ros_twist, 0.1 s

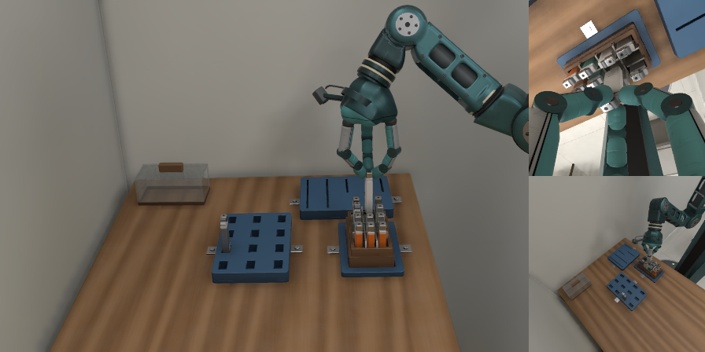R 340 178 151, -2 1 -100, -25 -97 -1, 9, tips 0 -13 151, 10 6 152, -11 7 152. Base. Camera -398 1017 686, 69 -57 -44, -66 -75 -6

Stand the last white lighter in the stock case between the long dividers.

twist: {linear: {x: 0.005, y: 0.000, z: -0.103}, angular: {x: 0.00, y: 0.00, z: 0.00}}
gripper: {position: 0.000}
thumb: {thumb_x: 0.000, thumb_y: 0.000, thumb_z: 0.000}
index: {index_x: 0.000, index_y: 0.000, index_z: 0.000}
middle: {middle_x: 0.000, middle_y: 0.000, middle_z: 0.000}
cmd_vel: {linear: {x: 0.000, y: 0.000}, angular: {z: 0.00}}
